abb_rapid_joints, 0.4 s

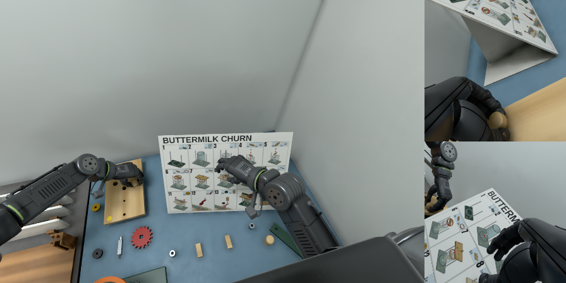R joints -21 15 -5 133 31 -50 -19, 403 -130 202, 37 21 -91, 78 45 42, 25, tips 12 20 104, 20 59 106, 5 58 106, -8 34 55, -18 33 50. L joints 50 38 -79 65 105 -43 -69, 524 172 57, 0 -1 -100, -26 97 -1, 11, tips 13 -25 104, 20 -50 105, 5 -48 105, -8 -34 48, -18 -34 44. Torso joints 856. Base. Camera 126 -18 739, 60 -15 -79, -25 -97 0
T_ROB_R: MoveAbsJ [-20.9,15.4,-5.0,133.3,30.5,-50.2,-18.5], vmax, fine, tool0;
T_ROB_R: g_MoveTo 25.4;
T_ROB_R: Set_thumb [12.4,20.2,104.1];
T_ROB_R: Set_index [20.3,58.6,105.8];
T_ROB_R: Set_middle [5.0,57.9,105.7];
T_ROB_R: Set_ring [-8.1,34.1,55.3];
T_ROB_R: Set_little [-18.1,33.0,49.7];
T_ROB_L: MoveAbsJ [49.7,37.6,-79.0,65.0,105.2,-42.8,-69.3], vmax, fine, tool0;
T_ROB_L: g_MoveTo 11.2;
T_ROB_L: Set_thumb [12.6,-25.0,104.2];
T_ROB_L: Set_index [19.5,-50.1,105.2];
T_ROB_L: Set_middle [4.5,-47.6,105.0];
T_ROB_L: Set_ring [-8.0,-33.9,48.3];
T_ROB_L: Set_little [-17.8,-33.5,43.8];
Set_torso [855.8];
Set_base [0.0,0.0,0.0];

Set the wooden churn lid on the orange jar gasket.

T_ROB_R: MoveAbsJ [-20.9,15.4,-5.0,133.5,30.5,-50.3,-18.5], vmax, fine, tool0;
T_ROB_R: g_MoveTo 26.0;
T_ROB_R: Set_ring [-8.2,34.2,54.5];
T_ROB_R: Set_little [-17.9,33.2,49.1];
T_ROB_L: MoveAbsJ [57.9,45.2,-82.4,79.5,102.3,-45.0,-56.6], vmax, fine, tool0;
T_ROB_L: g_MoveTo 0.3;
T_ROB_L: Set_thumb [13.9,-39.6,99.5];
T_ROB_L: Set_index [18.1,-41.3,102.3];
T_ROB_L: Set_middle [4.4,-41.9,102.1];
T_ROB_L: Set_ring [-8.0,-34.9,47.3];
T_ROB_L: Set_little [-17.8,-34.6,42.8];
Set_torso [855.0];
